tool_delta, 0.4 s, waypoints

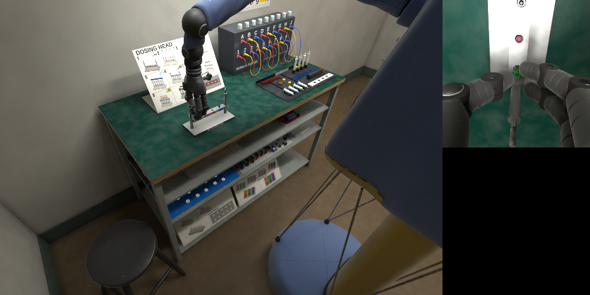R -113 585 847, -4 100 0, 61 3 -79, 8, tips 0 -14 176, 15 13 175, -15 20 178. Base. Camera 1474, 0 68 73, 100 1 0

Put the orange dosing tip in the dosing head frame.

R522499446500500500506t500495500i500505502m500498500 B500500500
